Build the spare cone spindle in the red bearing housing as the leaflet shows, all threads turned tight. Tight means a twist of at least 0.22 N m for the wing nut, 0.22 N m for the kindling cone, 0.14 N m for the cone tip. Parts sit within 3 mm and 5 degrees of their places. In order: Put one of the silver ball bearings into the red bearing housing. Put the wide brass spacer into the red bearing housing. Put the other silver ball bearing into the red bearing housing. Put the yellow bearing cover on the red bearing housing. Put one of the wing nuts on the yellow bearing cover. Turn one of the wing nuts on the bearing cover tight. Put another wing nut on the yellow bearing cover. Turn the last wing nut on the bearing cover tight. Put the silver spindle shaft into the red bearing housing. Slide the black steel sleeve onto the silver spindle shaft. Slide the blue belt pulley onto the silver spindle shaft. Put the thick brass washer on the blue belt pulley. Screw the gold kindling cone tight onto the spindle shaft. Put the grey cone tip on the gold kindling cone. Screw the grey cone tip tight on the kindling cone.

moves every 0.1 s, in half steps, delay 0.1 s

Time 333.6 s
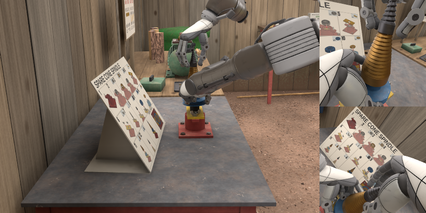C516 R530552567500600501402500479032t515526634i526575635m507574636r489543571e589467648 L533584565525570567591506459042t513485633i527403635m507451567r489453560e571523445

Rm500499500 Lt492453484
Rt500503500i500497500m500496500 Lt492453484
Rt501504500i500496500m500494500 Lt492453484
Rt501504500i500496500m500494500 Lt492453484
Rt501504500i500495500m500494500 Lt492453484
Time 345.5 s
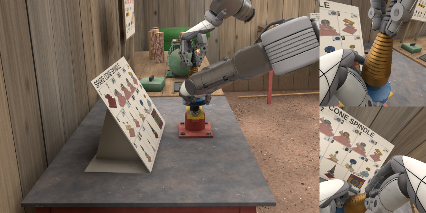C516 R530552566500600500405500530014t516534634i526559635m507568636r488547560e583465636 L533585565526570567591506459042t513485633i527403635m507451567r489453560e571523445

Ri500501500m501501500 Lt492453484
Rt500501500 Lt492453484
Rt500499500i500502500m500501499 Lt492453484
Rt499496500i500506500m500505499r500499501 Lt492453484
Rt499492500i501514500m499508499r500498505 Lt492453484
Rt499494500i500515500m499506499r501497507 Lt492453484
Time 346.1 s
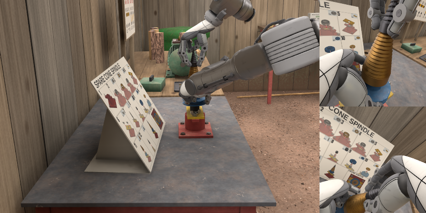C516 R530552566500600500405500530023t515530634i527565635m508572635r488546561e583465636 L533584565525570567591506459042t513485633i527403635m507451567r489453560e571523445

Rt500498500i499510500m499501500r501497507 Lt492453484
Ri498502500r500499506 Lt492453484
Rr500500504 Lt492453484
Ri500498501m500499500 Lt492453484
Lt492453484
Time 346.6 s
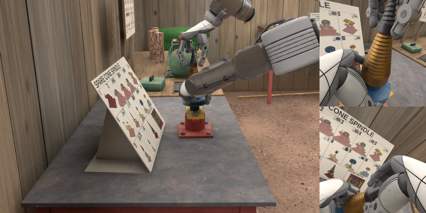C516 R530552566500600500405500530033t515526634i525576635m507575635r489544571e583465636 L533584565525570567591506459042t513485633i527403635m507451567r489453560e571523445

Lt492453484
Lt492453484
Lt492453484
Lt492453484
R502498500500498500500 Lt492453484
R502498502500464500500 Lt492453484
R501498504500420498500e533510566 Lt492453484
R503500508500392498500 Lt492453484
